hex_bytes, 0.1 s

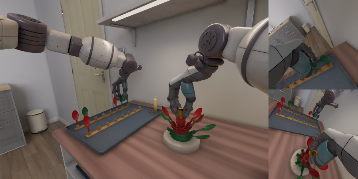R 161 194 449, 0 100 0, -38 0 92, 19, tips 21 38 153, 33 77 154, 9 77 154. L -104 240 831, 1 100 -1, 76 -1 -65, 20, tips 22 -37 153, 33 -78 154, 9 -76 154. Base. Camera 323, -2 23 97, 100 7 0

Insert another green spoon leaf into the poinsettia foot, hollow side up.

800800800800800800FA68028137FB8008008008008008007F67FE806800800800E5B8017F480080080F800800814800800800800
